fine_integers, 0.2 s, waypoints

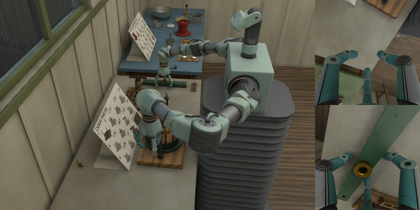R 480 -602 737, 1 0 -100, 1 100 0, 84, tips 0 -50 147, 43 25 147, -43 25 147. L 403 350 1046, 0 0 -100, -58 -81 0, 53, tips 0 35 147, 30 -18 146, -30 -17 147. Base. Camera 222 1232 1926, 13 -79 -60, -99 -15 -2
48025,-60232,73703,121,31363,21,8374,0,-5018,14679,4340,2464,14682,-4296,2464,14663,40325,35020,104562,-29897,9577,-54,5342,0,3489,14669,3002,-1756,14642,-2987,-1718,14666,0,0,0

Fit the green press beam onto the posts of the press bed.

48024,-60347,73650,115,31344,-12,8376,0,-5042,14680,4371,2472,14684,-4321,2488,14665,40296,35020,104580,-29903,9579,-60,5357,0,3527,14661,3011,-1750,14636,-2997,-1719,14661,-11,17,3
